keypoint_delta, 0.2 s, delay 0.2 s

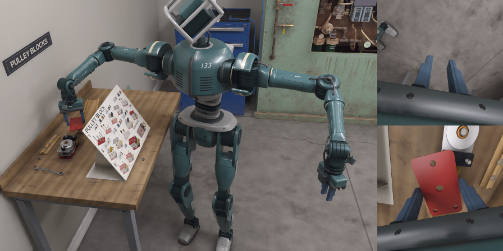R -600 913 1425, 0 100 0, -97 0 -26, 64. L 483 941 911, 0 100 0, 21 0 -98, 26. Base. Camera 1042, -2 56 83, 100 4 0

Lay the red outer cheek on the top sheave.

R508511417494501475505501527 L500500500 B500500500
